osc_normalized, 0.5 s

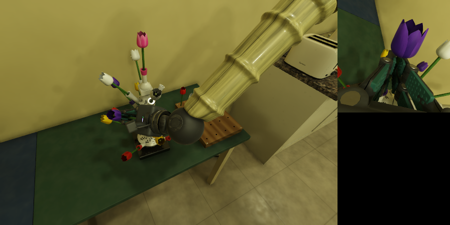R 800 180 314, 84 35 -42, 55 -55 63, 5. Base. Camera 438 276 706, 55 -42 -72, -58 -82 3

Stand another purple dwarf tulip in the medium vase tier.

[0.045, -0.056, -0.081, -0.004, 0.013, -0.013, 1.00, 0.000, 0.000, 0.000]
